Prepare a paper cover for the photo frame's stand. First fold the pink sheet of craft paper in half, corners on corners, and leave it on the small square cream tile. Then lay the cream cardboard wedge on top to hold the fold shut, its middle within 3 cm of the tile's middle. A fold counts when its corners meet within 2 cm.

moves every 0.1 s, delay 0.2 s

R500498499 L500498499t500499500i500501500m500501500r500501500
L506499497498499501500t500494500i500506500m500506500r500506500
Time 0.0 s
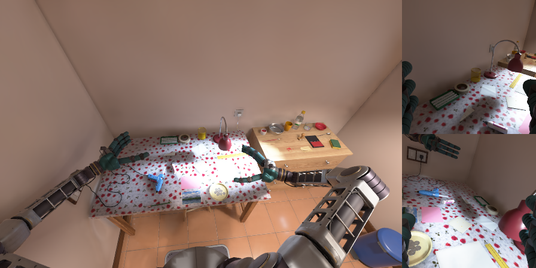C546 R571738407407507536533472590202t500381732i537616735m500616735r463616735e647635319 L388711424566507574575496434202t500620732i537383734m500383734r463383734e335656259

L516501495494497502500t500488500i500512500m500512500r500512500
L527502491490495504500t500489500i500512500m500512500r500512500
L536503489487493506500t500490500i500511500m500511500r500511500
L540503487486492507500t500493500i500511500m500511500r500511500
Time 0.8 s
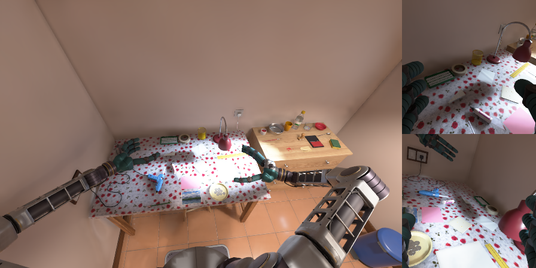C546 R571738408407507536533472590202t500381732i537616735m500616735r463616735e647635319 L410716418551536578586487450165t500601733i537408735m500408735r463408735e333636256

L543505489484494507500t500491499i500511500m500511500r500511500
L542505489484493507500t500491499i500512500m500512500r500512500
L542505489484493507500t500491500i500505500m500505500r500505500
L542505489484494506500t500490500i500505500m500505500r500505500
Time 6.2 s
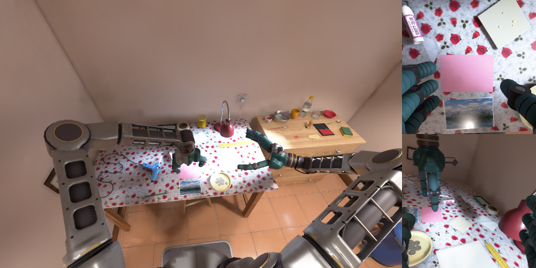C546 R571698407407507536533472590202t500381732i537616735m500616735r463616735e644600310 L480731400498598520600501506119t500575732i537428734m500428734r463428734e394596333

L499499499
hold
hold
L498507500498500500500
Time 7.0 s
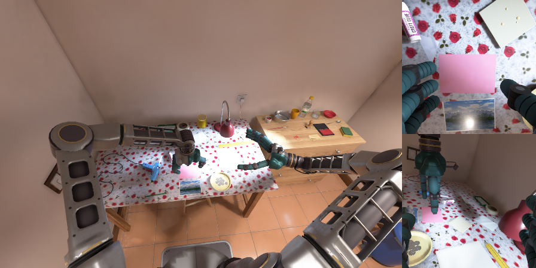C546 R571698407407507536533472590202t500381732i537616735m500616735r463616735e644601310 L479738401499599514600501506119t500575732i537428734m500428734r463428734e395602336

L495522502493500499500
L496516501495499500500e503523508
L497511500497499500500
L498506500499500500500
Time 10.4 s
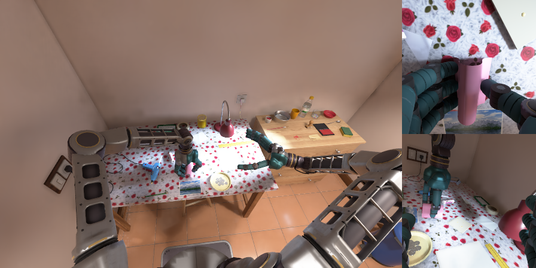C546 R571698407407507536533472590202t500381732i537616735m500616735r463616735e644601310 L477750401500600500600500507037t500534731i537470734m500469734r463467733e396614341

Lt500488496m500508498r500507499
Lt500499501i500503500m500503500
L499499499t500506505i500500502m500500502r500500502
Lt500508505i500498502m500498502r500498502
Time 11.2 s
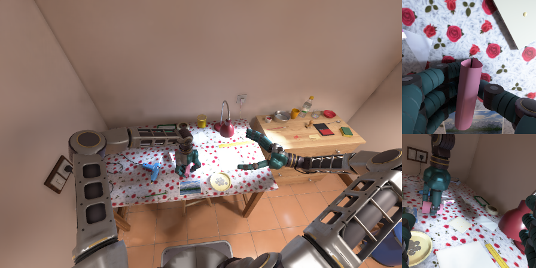C546 R571698407407507536533472590202t500381732i537616735m500616735r463616735e644601310 L477750401500600500600500507014t500523729i537482733m500481733r463477733e397614341

L499499499t500504502m500498501
L499498499
L499497499t500499500i500502500m500501500r500500501
L499497499500500499500t500490496i500507498m500506498r500505498
Lt500480492i500511496m500512496r500511496
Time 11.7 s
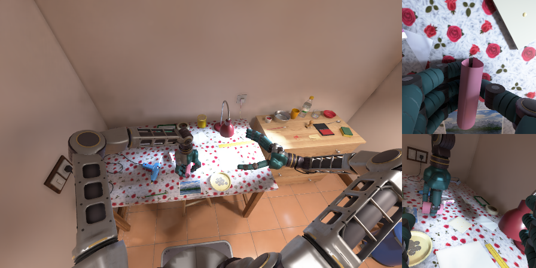C546 R571698407407507536533472590202t500381732i537616735m500616735r463616735e644601310 L477749401500600500600500507018t500526731i537481734m500480734r463475734e396614341

L499498499t500477490i500513495m500513495r500513495
Lm500510497r500510497
Lt500486494i500507498m500510497
Lr500504499
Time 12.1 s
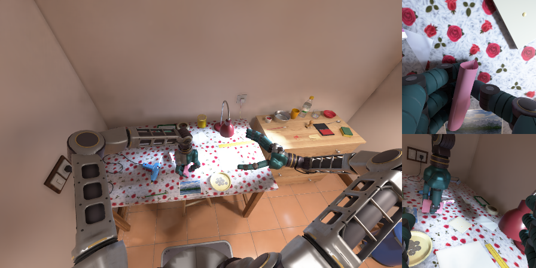C546 R571698407407507536533472590202t500381732i537616735m500616735r463616735e644601310 L477749401501600500600499507000t500513726i537494730m500486732r463487730e396614340

Lt500486494i500503500m500512497r500503500
Li500502500
Li500502500m500513496r500502500
Lt500487494i500501500m500512496r500501500
Lt500499499i500489503m500502499r500491503
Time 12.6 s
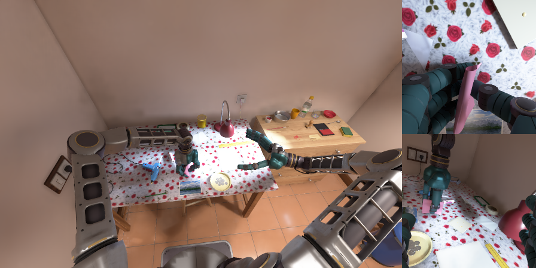C546 R571698407407507536533472590202t500381732i537616735m500616735r463616735e644601310 L477749401500600500600500507000t500511727i537498729m500485733r463492729e396614340

Lt500518503i500476504m500486501r500478504
Lt500529505i500466505m500477502r500474505
Lt500529505i500476503m500477502r500478503
Lt500518503i500484502m500487501r500488501
Lt500507501
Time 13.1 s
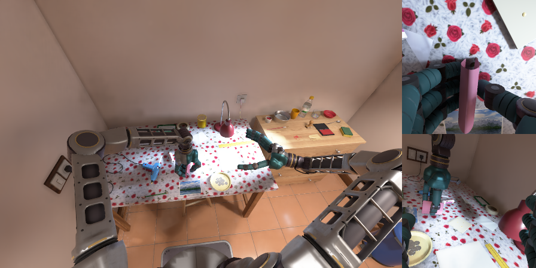C546 R571698407407507536533472590202t500381732i537616735m500616735r463616735e644601310 L477749401500600500600500507040t500534731i537468734m500466735r463467734e396614340

hold
L499497499
L499494499
L499492499
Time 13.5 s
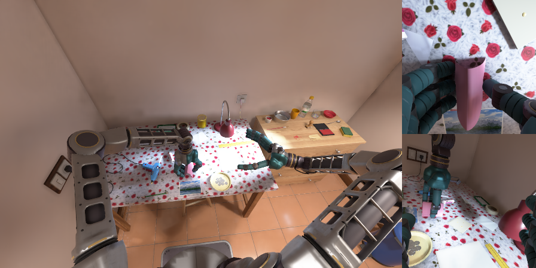C546 R571698407407507536533472590202t500381732i537616735m500616735r463616735e644601310 L477749401500600500600500507051t500541732i537462735m500462735r463462734e396614340

L499491499
L499492499
hold
L500497499t500495500i500505500m500504500r500504500
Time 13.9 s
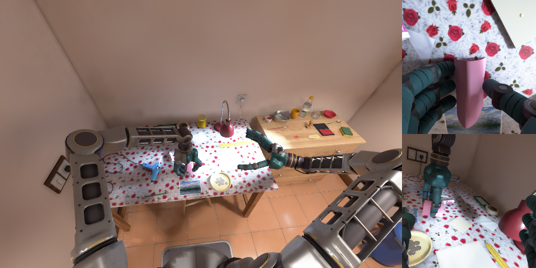C546 R571698407407507536533472590202t500381732i537616735m500616735r463616735e644601310 L477746401501600500600499507051t500541732i537462735m500462735r463462734e395612340

Lt500490500i500510500m500510500r500509500
L499497499t500487500i500513500m500512500r500512500
L499496499t500487500i500513500m500512500r500512500
Lt500489500i500506500m500511500r500512500
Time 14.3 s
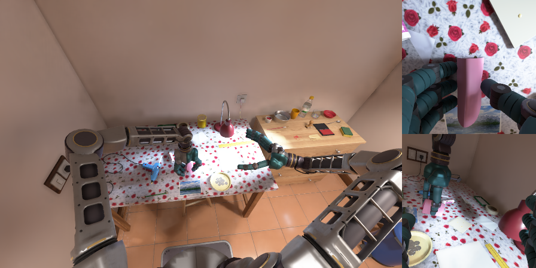C546 R571698407407507536533472590202t500381732i537616735m500616735r463616735e644601310 L477746401500600500600499507035t500533732i537470735m500470735r463469734e396612340

L499497499t500494500i500506500m500506500r500505500
L499497499t500496500m500505500r500505500
Lt500493498i500506499m500504499r500503499
L499497498t500485494i500509497m500508497r500508497
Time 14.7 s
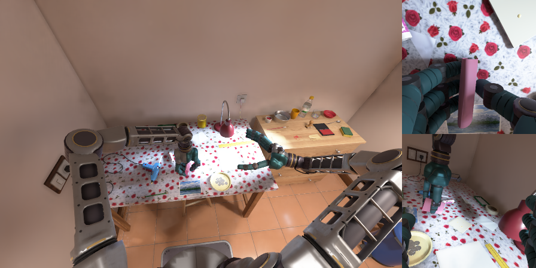C546 R571698407407507536533472590202t500381732i537616735m500616735r463616735e644601310 L477745401500600500600499507016t500523732i537479735m500479735r463479735e395611339

L499497498t500483493i500510497m500509497r500508497
L499497499t500491497i500505499m500505499r500504499
L500497499t500500501i500501500m500501500
L500497499t500502502i500498501m500501500r500498502
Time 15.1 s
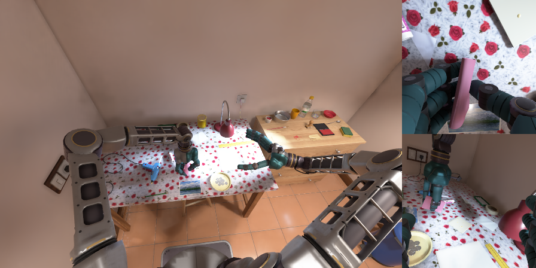C546 R571698407407507536533472590202t500381732i537616735m500616735r463616735e644601310 L477744401501600500600499507000t500512728i537488732m500485733r463487732e395611339

L499496499t500503502
Lt500503501i500498501m500500501r500498501
L499497499t500503502
Lt500503501
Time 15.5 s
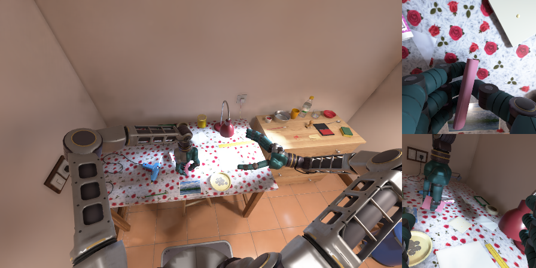C546 R571698407407507536533472590202t500381732i537616735m500616735r463616735e644601310 L477744401500600500600500507001t500514730i537486733m500485734r463484734e395610339

Lt500508501i500493501m500494500r500494501
Lt500516501i500485501m500486500r500487501
Lt500519501i500482501m500483500r500484501
Li500486500
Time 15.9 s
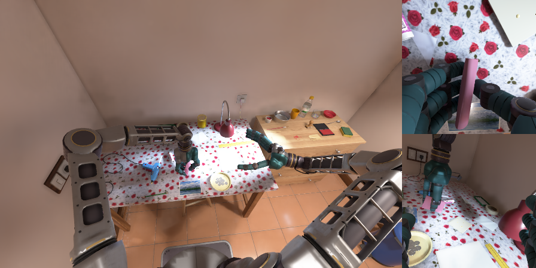C546 R571698407407507536533472590202t500381732i537616735m500616735r463616735e644601310 L477743401500600500600500507014t500522731i537480734m500479734r463479735e395610339

Lm500493500r500493500
hold
hold
hold
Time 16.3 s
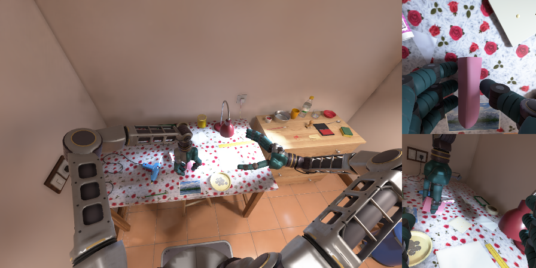C546 R571698407407507536533472590202t500381732i537616735m500616735r463616735e644601310 L477744401500600500600500507042t500536732i537466734m500466734r463466735e395610339

hold
L499499499
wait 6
L499498498
hold
hold
L499501499
L499505499
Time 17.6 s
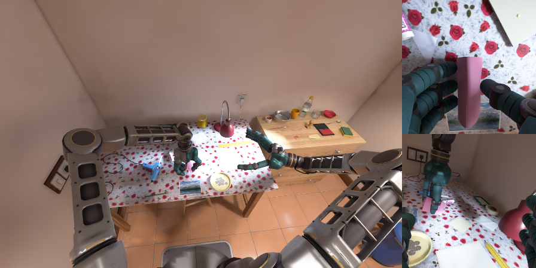C546 R571698407407507536533472590202t500381732i537616735m500616735r463616735e644601310 L477744401500600500600500507042t500536732i537466734m500466734r463466735e395610339

L500507499
L500507499
L500506499
L499505500t500503500i500498500m500498500r500498500
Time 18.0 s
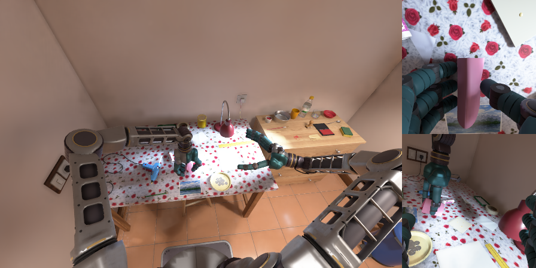C546 R571698407407507536533472590202t500381732i537616735m500616735r463616735e644601310 L477747401500600500600500507042t500536732i537466734m500466734r463466735e396612340

L499503500t500508500i500492500m500492500r500492500
L499501499t500502500i500498500m500498500r500498500
L499500499t500506500i500494500m500494500r500494500
Lt500509500i500491500m500491500r500491500
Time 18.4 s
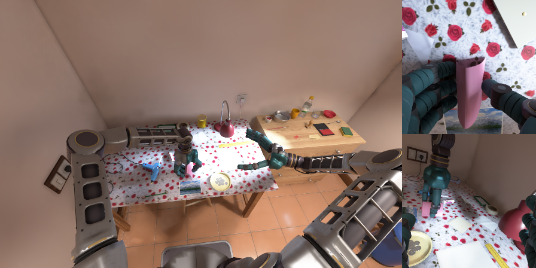C546 R571698407407507536533472590202t500381732i537616735m500616735r463616735e644601310 L477749401500600500600500507051t500541732i537461734m500461734r463461735e396613340

Lt500512500i500489500m500488500r500488500
hold
Li500496500m500496500
hold
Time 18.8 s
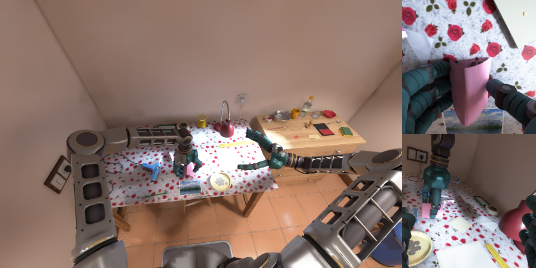C546 R571698407407507536533472590202t500381732i537616735m500616735r463616735e644601310 L477749401500600500600500507071t500551732i537452735m500451735r463451735e396613340

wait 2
L499496499
L499495499t500497500i500503500m500503500r500503500
L500494499t500493498r500504499
L500494499t500486497i500507499m500507499r500508499
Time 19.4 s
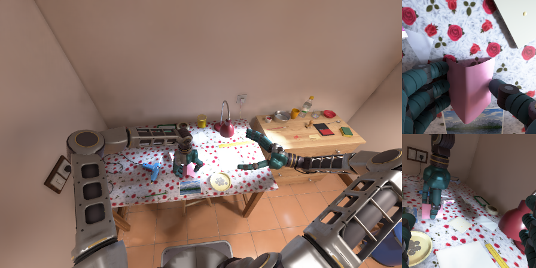C546 R571698407407507536533472590202t500381732i537616735m500616735r463616735e644601310 L476749401500600500600500507074t500552732i537451735m500450735r463450735e396613340

L500494499t500477494i500512497m500512497r500513497
L499494499t500474493i500515497m500515497r500515497
L499495499t500478494i500514498m500514498r500514498
L499495499t500488497r500509499
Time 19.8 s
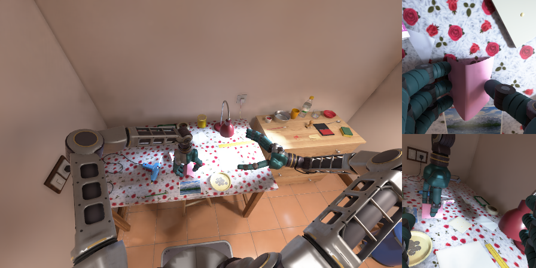C546 R571698407407507536533472590202t500381732i537616735m500616735r463616735e644601310 L477747401500600500600500507048t500536728i537460733m500460733r463460733e396612340

Lt500497501i500506500m500505500r500505500
Lt500504504i500502501m500502501r500502501
Lt500508505i500499502m500499502r500499502
Lt500507504m500499502
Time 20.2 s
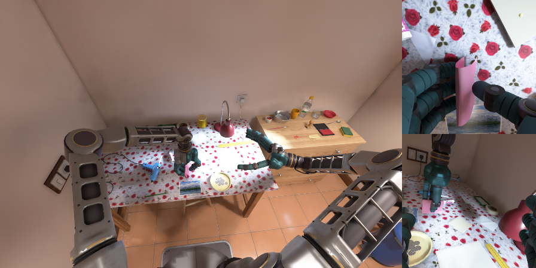C546 R571698407407507536533472590202t500381732i537616735m500616735r463616735e644601310 L477746401500600500600499507022t500521725i537472732m500471732r463472732e396611339

Lt500505503
Lt500504502i500500501r500500501
hold
Lt500502501
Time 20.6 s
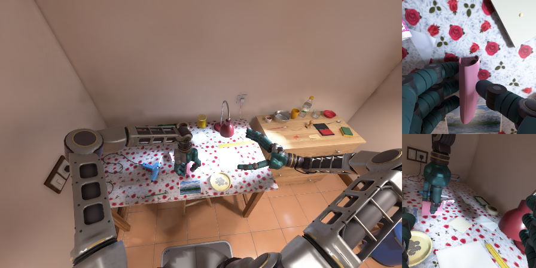C546 R571698407407507536533472590202t500381732i537616735m500616735r463616735e644601310 L477746401500600500600500507031t500529730i537470734m500470734r463470734e396611340

hold
Lt500495498i500504499m500504499r500504499
Lt500485495i500509498m500509498r500509498
Lt500476490i500513496m500513496r500513496
Lt500478491i500512496m500512496r500512496
Lt500484494i500510497m500509498r500510497
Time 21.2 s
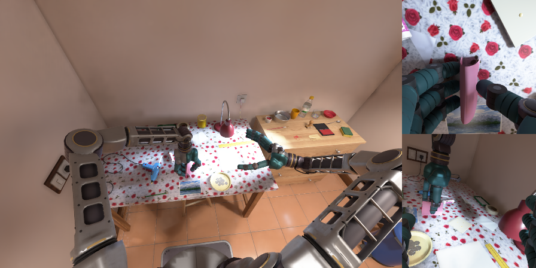C546 R571698407407507536533472590202t500381732i537616735m500616735r463616735e644601310 L477746401500600500600500507019t500523728i537476733m500475733r463476733e396611339

Li500507499m500507499r500507499
Lt500493499i500505500
Lt500493498i500504500m500509498r500504500
Lt500497500i500499501m500506499r500499501
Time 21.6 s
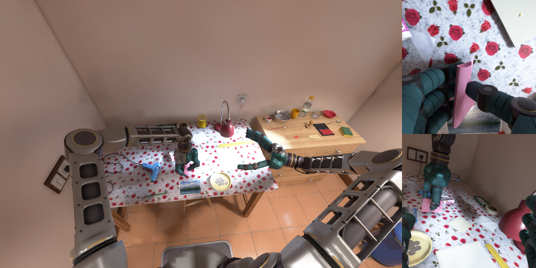C546 R571698407407507536533472590202t500381732i537616735m500616735r463616735e644601310 L477746401500600500600500507000t500508723i537487730m500482731r463487730e396611339

Lt500513504i500488503m500495501r500488503
Lt500528507i500476504m500484502r500477504
Lt500532507i500476504m500481502r500476504
hold
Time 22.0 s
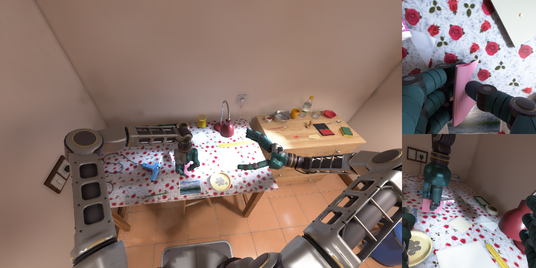C546 R571698407407507536533472590202t500381732i537616735m500616735r463616735e644601310 L477746401500600500600500507004t500512726i537483732m500480733r463483732e396611339

hold
hold
Li500499500
L500496499
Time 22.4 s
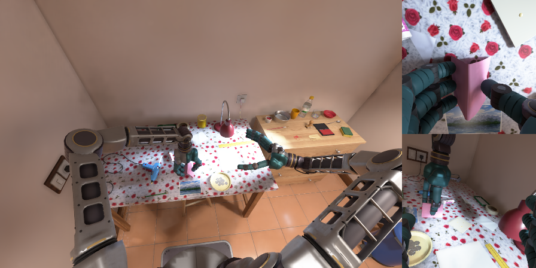C546 R571698407407507536533472590202t500381732i537616735m500616735r463616735e644601310 L477746401500600500600500507049t500540732i537463735m500463735r463463735e396611339

L500494499
L499493499
L499494499
L499495499
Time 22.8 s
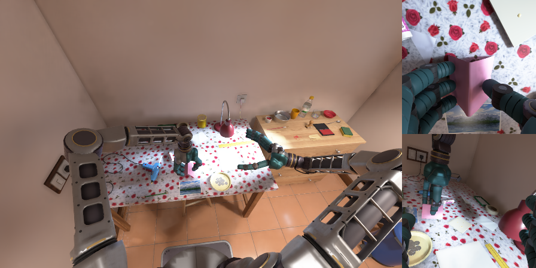C546 R571698407407507536533472590202t500381732i537616735m500616735r463616735e644601310 L477744401501600500600499507050t500540732i537462735m500462735r463463735e396610339

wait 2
Li500501500r500501500
Lt500496500i500506500m500505500r500505500
hold
Lt500496500m500505500r500505500
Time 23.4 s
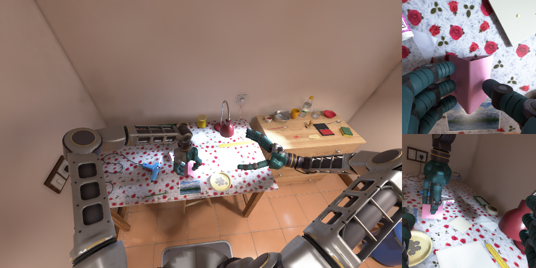C546 R571698407407507536533472590202t500381732i537616735m500616735r463616735e644601310 L477744401501600500600499507050t500540732i537463735m500462735r463463735e396610339

Lt500500501i500501500m500501500r500501500
Lt500495499i500503499m500503499r500503499
Lt500498500i500501500m500502500r500501500
L499498499t500492500i500507500m500507500r500507500
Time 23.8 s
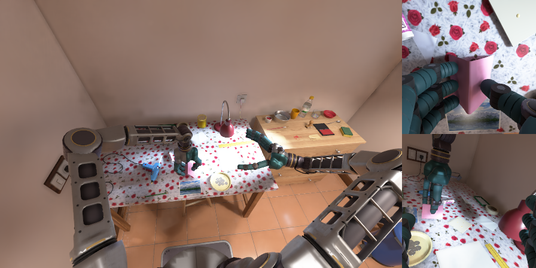C546 R571698407407507536533472590202t500381732i537616735m500616735r463616735e644601310 L477744401500600500600500507041t500537732i537468735m500468734r463468735e396610339

L499497499t500489500i500510500m500511500r500511500
Lt500496500i500501500m500501500r500501500
L499496499t500489496i500506498m500506498r500506498
Lt500479492i500512496m500511496r500511496
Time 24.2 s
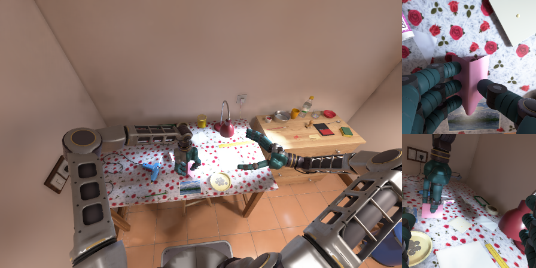C546 R571698407407507536533472590202t500381732i537616735m500616735r463616735e644601310 L477743401501600500600499507023t500527732i537476735m500476734r463476734e395610339

L499496499t500474489i500516495m500516495r500516495
L499496499
Lt500489495i500507498m500507498r500507498
L500497499t500494498i500502500m500507499r500502500
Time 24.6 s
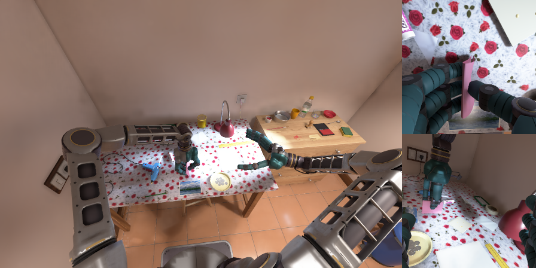C546 R571698407407507536533472590202t500381732i537616735m500616735r463616735e644601310 L476742401501600500600499507000t500510725i537489730m500484731r463489730e395609339

L500496499t500497501i500499502m500505500r500499502
Lt500501501i500497502m500504500r500497502
L499496499t500503502i500497502m500503500r500497502
Lt500504503i500498502r500497502
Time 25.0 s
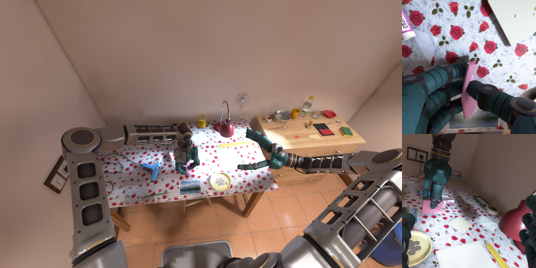C546 R571698407407507536533472590202t500381732i537616735m500616735r463616735e644601310 L477741401500600500600500507000t500510726i537489731m500483733r463489731e395609339

Lt500505503i500497502m500501500r500497502
Lt500505503m500499501
Lt500504502m500499501
Lt500504502i500499501m500499501r500498501
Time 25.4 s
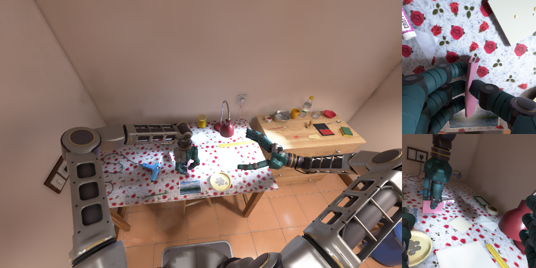C546 R571698407407507536533472590202t500381732i537616735m500616735r463616735e644601310 L477741401500600500600500507002t500515729i537486733m500485733r463486733e395608339

Li500499501
hold
hold
hold
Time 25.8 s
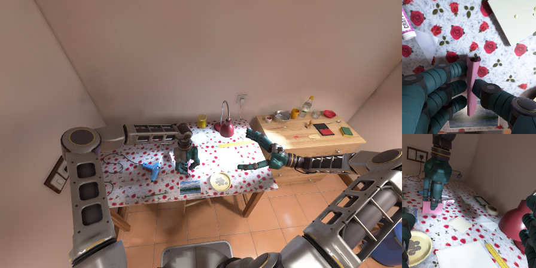C546 R571698407407507536533472590202t500381732i537616735m500616735r463616735e644601310 L477741401500600500600500507007t500518731i537485734m500484734r463484734e395608339

hold
L500488501501503502500e504500502
L502478504502507504500r500501500
L507471510503512506500t500499500i500501500m500501500
L509473516504515507500
L510481519504516508500
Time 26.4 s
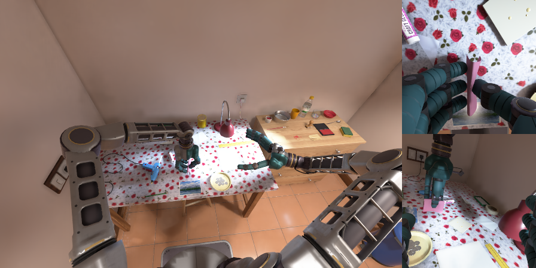C546 R571698407407507536533472590202t500381732i537616735m500616735r463616735e644601310 L478734403496600503600504497007t500518731i537485734m500484734r463485734e398605339

L510490520504516509500
L511496521504516509500
L512498524505516509500
L512499525506517508500t500501500
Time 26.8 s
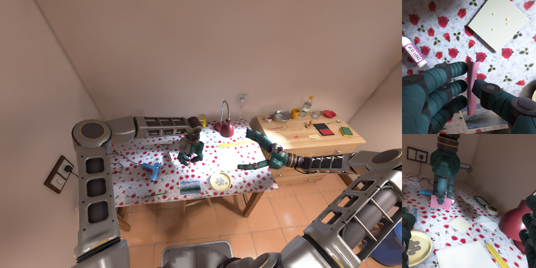C546 R571698407407507536533472590202t500381732i537616735m500616735r463616735e644601310 L482729412486599510595516474005t500518731i537485734m500484734r463485734e409603343

L513499525506517508500
L512499525506517508500
L513500524506517508500
L512499525506517508500e523508508
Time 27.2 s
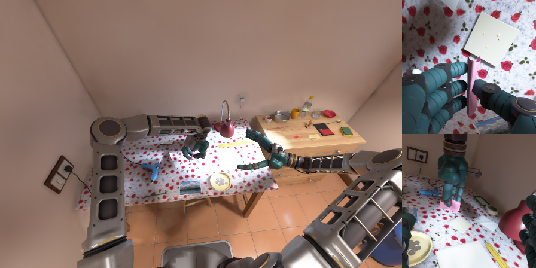C546 R571698407407507536533472590202t500381732i537616735m500616735r463616735e644600310 L486730424478596520584529453006t500518731i537486734m500485734r463485734e421604347

L512499525506517508500t500499500
L512500525506517508500
L511499524506516508500
L511499522506515507500
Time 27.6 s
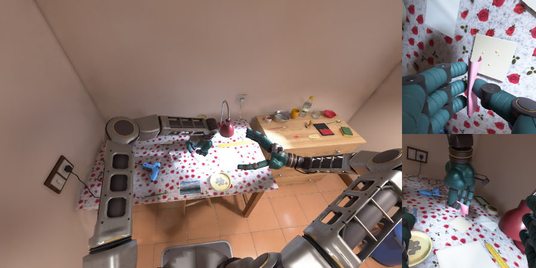C546 R570698407407507536533472590202t500381732i537616735m500616735r463616735e644600310 L491730435473591531566541437005t500518731i537486734m500485734r463485734e430606350

L509499519505513506500
L504499511504509503500t500501500
L501499503502504501500
L499498499
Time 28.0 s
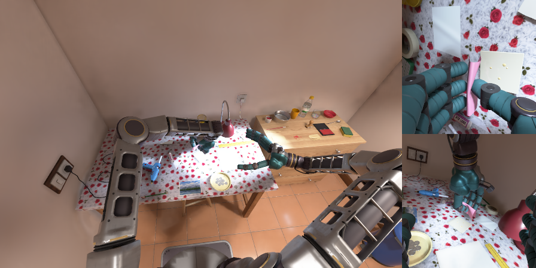C546 R570698407407507536533472590202t500381732i537616735m500616735r463616735e643600310 L495730443471587540549549428005t500518731i537486734m500485734r463485734e435607351

L500498499501500499500
hold
Lt500499500
L499499499
